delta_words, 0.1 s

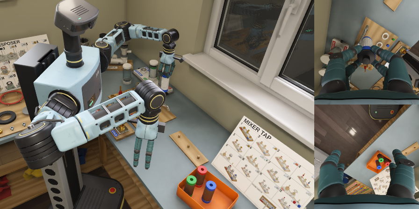R 15 659 583, 0 100 0, 18 0 98, 112, tips 19 -66 131, 19 66 131, -19 66 131, -19 -66 131. L 111 775 1235, 0 100 0, -46 0 -89, 16, tips 19 16 129, 19 -17 130, -19 -18 130, -19 17 130. Base. Camera 1061, 5 63 78, 100 -8 0

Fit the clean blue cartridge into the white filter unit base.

R right 0 tipaway 0 L left 1 up 6 away 2 tipaway 0 close 15t499483493i502529484m502531483r502470484 B500500500
